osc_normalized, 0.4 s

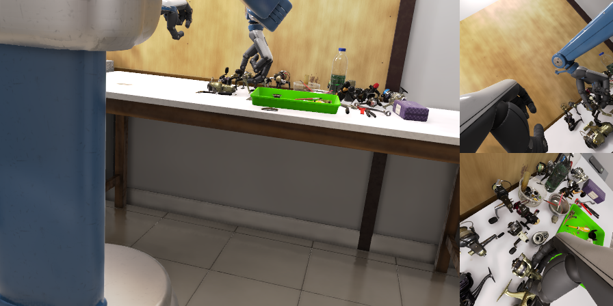R 923 -212 827, -10 48 -87, 6 -87 -49, 23, tips 21 43 176, 33 88 178, 9 88 178, -15 61 79, -31 59 72. L 768 22 992, 63 -13 -76, -75 15 -64, 16, tips 24 -40 154, 24 -93 157, 9 -62 105, -14 -58 94, -30 -56 84. Camera -987 -666 1040, 93 24 -28, 27 -96 8

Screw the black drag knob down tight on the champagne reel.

[0.002, 0.002, -0.002, 0.004, 0.005, 0.000, 0.60, -0.011, -0.117, 0.024, 0.009, 0.071, 0.020, 0.001, 0.059, 0.013, 0.000, 0.000, 0.000, 0.000, 0.000, 0.000, 0.000, 0.000, 0.000, 0.000, 0.000, 0.000, 0.76, 0.000, 0.000, 0.000, 0.000, 0.000, 0.000, 0.000, 0.000, 0.000, 0.000, 0.000, 0.000, 0.000, 0.000, 0.000]
